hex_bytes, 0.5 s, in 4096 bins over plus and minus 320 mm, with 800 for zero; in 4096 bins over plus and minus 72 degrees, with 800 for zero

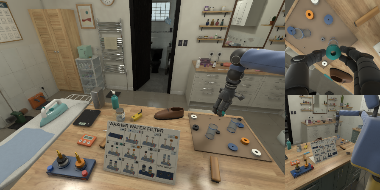R 517 532 680, 1 100 1, -86 1 -51, 39, tips 0 -30 176, 15 31 178, -15 31 178. Base. Camera 787, 0 51 86, 100 1 0

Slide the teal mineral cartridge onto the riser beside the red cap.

696B40738800800800D81800800800800800800800800800800800800
